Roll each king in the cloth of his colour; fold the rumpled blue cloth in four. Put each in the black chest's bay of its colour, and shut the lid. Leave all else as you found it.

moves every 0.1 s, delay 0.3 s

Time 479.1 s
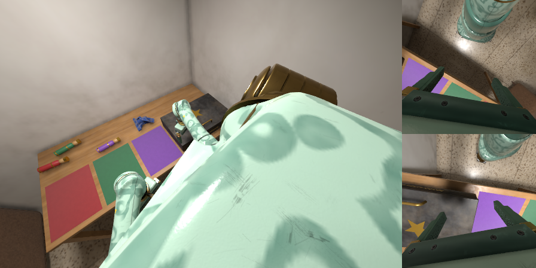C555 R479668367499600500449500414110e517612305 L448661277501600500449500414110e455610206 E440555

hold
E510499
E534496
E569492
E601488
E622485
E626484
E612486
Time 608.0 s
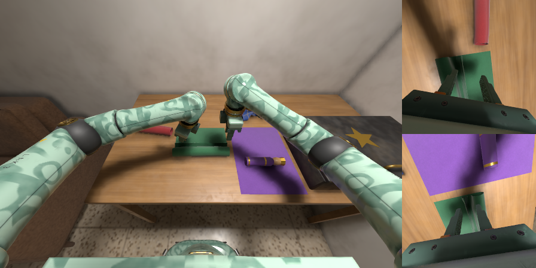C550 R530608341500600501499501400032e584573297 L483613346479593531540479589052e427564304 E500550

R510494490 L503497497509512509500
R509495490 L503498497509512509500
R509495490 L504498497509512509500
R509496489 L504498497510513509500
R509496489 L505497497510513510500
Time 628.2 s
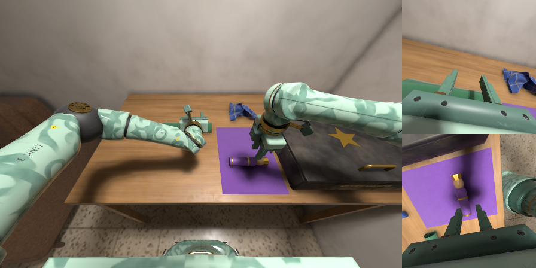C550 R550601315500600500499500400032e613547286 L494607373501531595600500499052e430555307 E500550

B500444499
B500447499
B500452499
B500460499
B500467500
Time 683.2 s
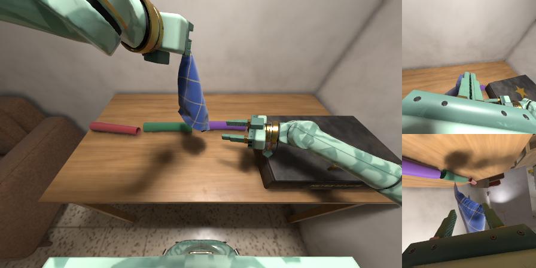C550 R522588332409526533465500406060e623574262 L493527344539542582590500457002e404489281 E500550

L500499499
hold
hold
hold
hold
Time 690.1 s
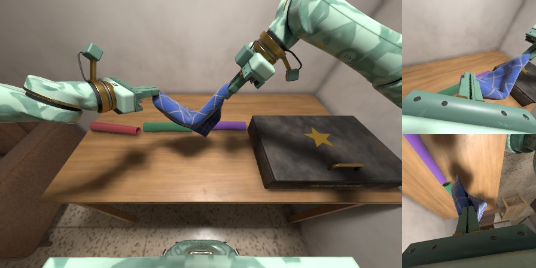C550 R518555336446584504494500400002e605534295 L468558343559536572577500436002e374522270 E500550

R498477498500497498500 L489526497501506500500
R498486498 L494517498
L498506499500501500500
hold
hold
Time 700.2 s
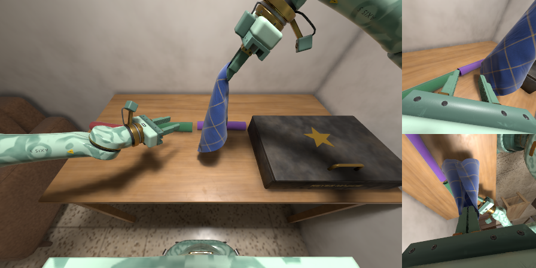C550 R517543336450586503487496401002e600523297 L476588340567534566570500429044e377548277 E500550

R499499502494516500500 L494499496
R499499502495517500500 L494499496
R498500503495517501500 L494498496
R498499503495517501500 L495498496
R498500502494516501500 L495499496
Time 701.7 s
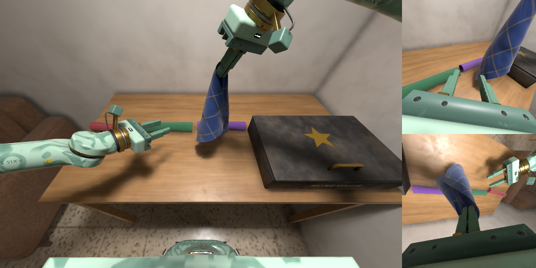C550 R514543340458589519415469457002e598512294 L469587335567534566570500429044e371546268 E500550

R498500502494517501500 L498500497
R499500503495516501500 L499499497
R499500503495516500500 L500499497
R499499502495517500500 L499500497
R499499502495517500500 L499500497
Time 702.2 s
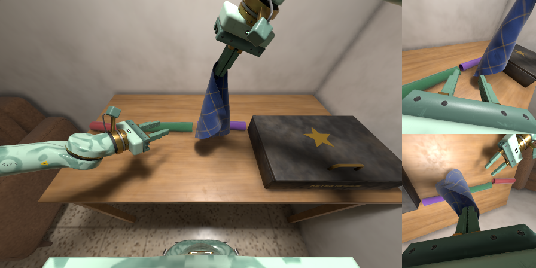C550 R513543342463590521407465488002e595506294 L468587334567534566570500429044e371546266 E500550

R499499502494517501500
R499500503494517501500 L500499498
R499500503494516501500 L500500497
R498499502495516500500
R498499502495517500500 L500499498
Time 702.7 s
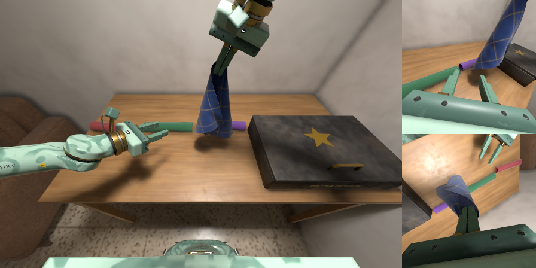C550 R513543344469592522409465520002e591501293 L468587333567534566570500429044e370546265 E500550

R499500502495516500500 L500499498
R500500501497510501500
hold
R500499500500500500500
hold
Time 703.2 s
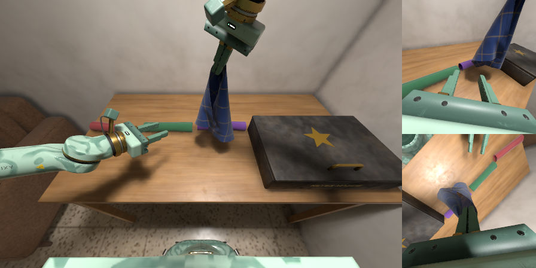C550 R512543345475594521419468549002e586497293 L468587332567534566570500429044e370546265 E500550

hold
hold
hold
hold
hold
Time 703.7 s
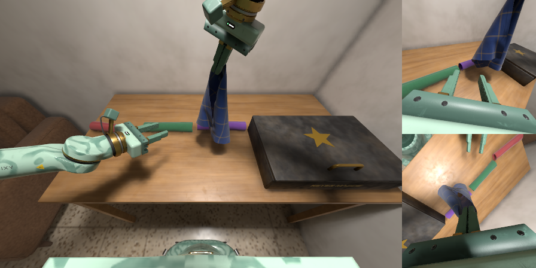C550 R512543345475594521419468550002e585497293 L468587332567534566570500429044e370547265 E500550

hold
hold
hold
hold
hold
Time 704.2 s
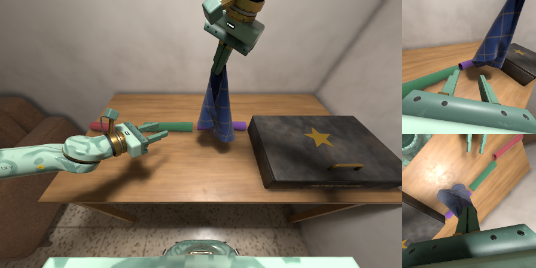C550 R512543345475594521419467549002e585497293 L468587332567534566570500429044e370546265 E500550

hold
hold
hold
hold
hold
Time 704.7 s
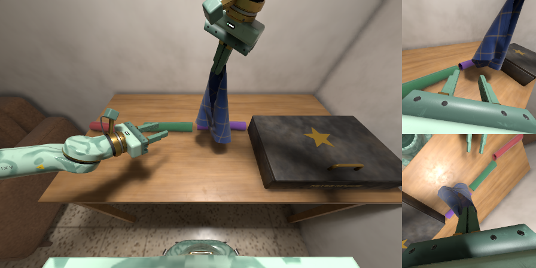C550 R512543345475594521419467549002e585497293 L468587332567534566570500429044e370547265 E500550

hold
hold
hold
hold
hold
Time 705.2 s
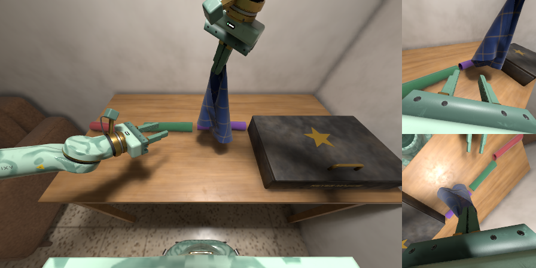C550 R512543345475594521419467549002e585497293 L468587332567534566570500429044e370547265 E500550

hold
hold
hold
hold
hold
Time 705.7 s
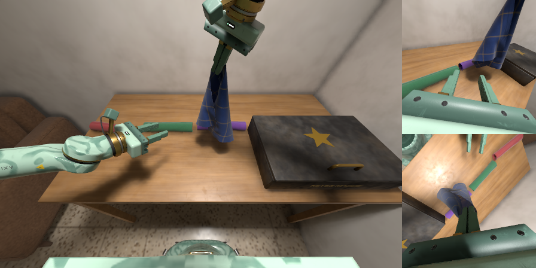C550 R512543345475594521419467549002e585497293 L468587332567534566570500429044e370547265 E500550

hold
hold
hold
hold
hold
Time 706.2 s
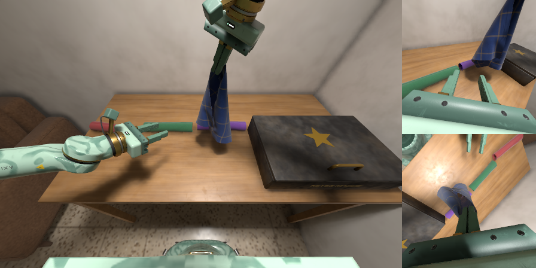C550 R512543345475594521419467549002e585497293 L468587332567534566570500429044e370547265 E500550

hold
hold
hold
hold
hold
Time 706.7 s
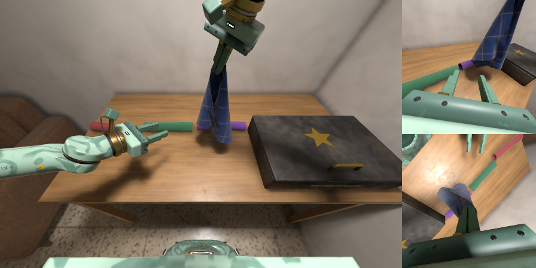C550 R512543345475594521419467549002e585497293 L468587332567534566570500429044e370546265 E500550

hold
hold
hold
hold
hold
hold
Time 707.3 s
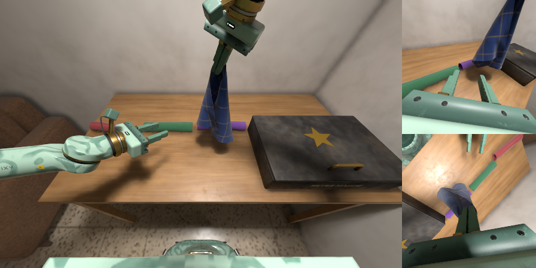C550 R512543345475594521419467549002e585497293 L468587332567534566570500429044e370546265 E500550

hold
hold
hold
R500498501500505500500 L508498500500496500492
R500497504500510500500 L516496501500492500500
R501496506500512500500 L519494501500490500492e515505526
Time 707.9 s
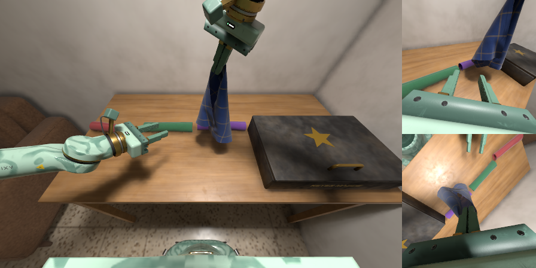C550 R512543345475594521419467549002e585497293 L468587332567534566570500429044e370547265 E500550

R501496506500512500500 L519494501500490500492e518506528
R500496505500512500500 L519495501500490500500e520509528
R499496505500512500500 L518495501500489500500e523512528
R500496505501512500500 L518495500501489500500e525513528
R500496505501512500500 L518495500501490500500
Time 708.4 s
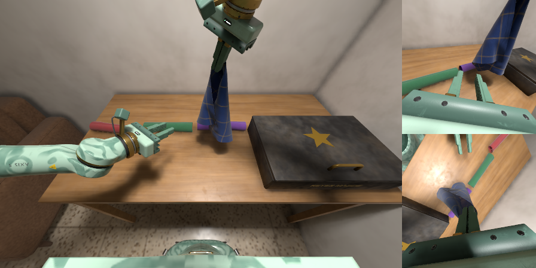C550 R512542348478595525428468562002e582494292 L475586332558534574579500439028e375549274 E500550

R500496505500512500500 L518495501500490500500
R500496505500512500500 L518494501500490500500
R500496505500512500500 L518494501501489500500
R500496505500511500500 L518494501501489500500
R500496505500511500500 L518495500500490500500
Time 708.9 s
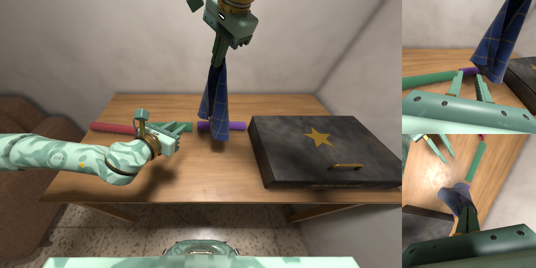C550 R512540351485595529445468577002e577490291 L485583333541534584590500456028e393558291 E500550

R500496505501512500500 L518495500500490500500
R500495505501512500500 L518495500501489500500
R500496504500512500500 L517495500501489500500e541521506
R500496504500512500500 L517494499500490500500
R500496504500511500500 L516494499500491500500
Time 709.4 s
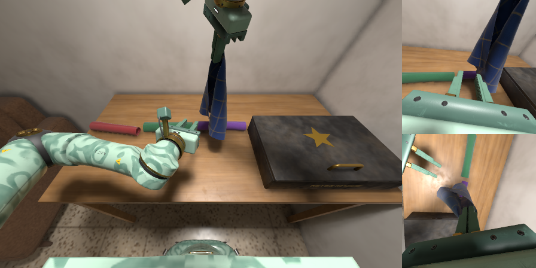C550 R512538354491594531461468586002e572488290 L494581334526535590596500472028e409567297 E500550

R500497503500507500500 L511497499500494500500
hold
hold
L499499499501500500500
hold
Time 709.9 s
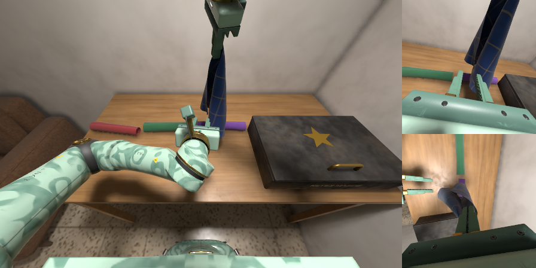C550 R512537356497595532478468592002e566487290 L502579334511535593599500488028e428577298 E500550

hold
hold
L500499500
hold
hold
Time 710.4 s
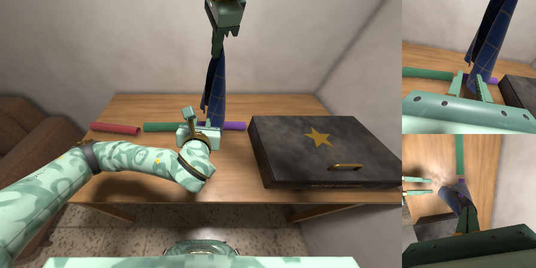C550 R512537356497595532478468592002e567487290 L502579334511534593599500489028e428577298 E500550

hold
hold
hold
hold
hold
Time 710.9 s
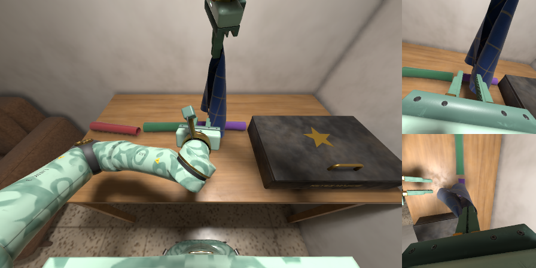C550 R512537356497595532478468592002e567487290 L502579334511534593599500489028e428577298 E500550

hold
hold
hold
hold
hold
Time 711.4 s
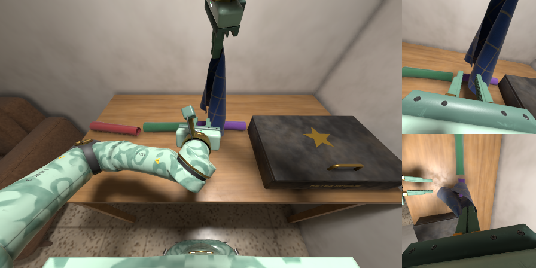C550 R512537356497595532478468592002e567487290 L502579334511534593599500489028e428577298 E500550

hold
hold
hold
hold
hold
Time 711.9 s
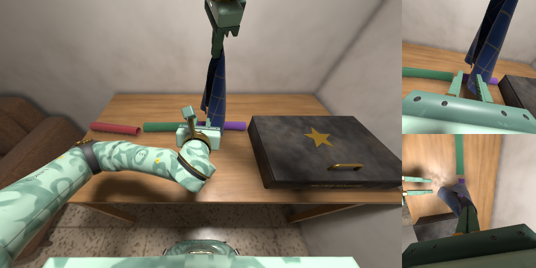C550 R512537356497595532478468592002e567487290 L502579334511534593599500489028e428577298 E500550

hold
hold
hold
hold
hold
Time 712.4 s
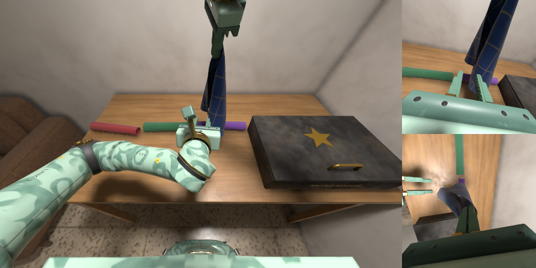C550 R512537356497595532478468592002e567487290 L502579334511534593599500489028e428577298 E500550

hold
hold
hold
hold
L500500501
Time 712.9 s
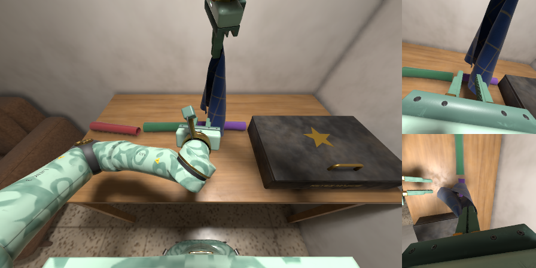C550 R512537356497595532478468592002e567487290 L502579334511534593599500489028e428577298 E500550

L500502511500503500500
L499504521500506500500
L499505525500507500500
L500505522500507500500
L501504519
L501504517
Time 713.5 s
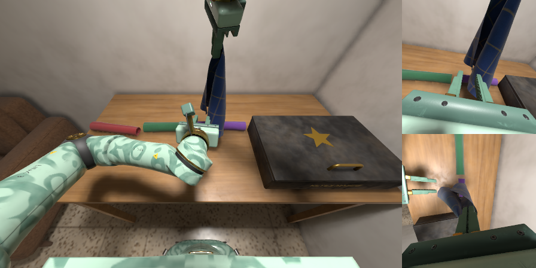C550 R512537356497595532478468592002e566487290 L502580338514534593599500485028e424572301 E500550

L502504514
L502504513
L503504510
L504503508
L503502504
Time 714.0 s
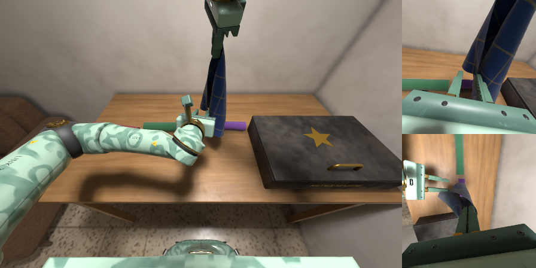C550 R512537356497595532478468592002e567487290 L503583349520534592598500479028e420564303 E500550

hold
hold
hold
hold
hold
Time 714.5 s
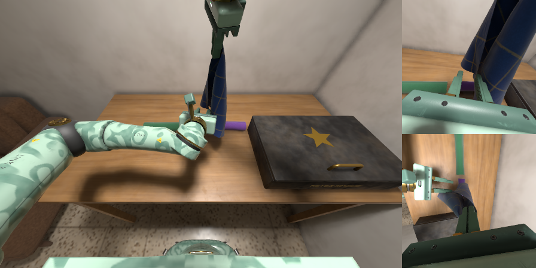C550 R512537356497595532478468592002e566487290 L504584352520534592598500479028e421563303 E500550

hold
hold
hold
hold
hold
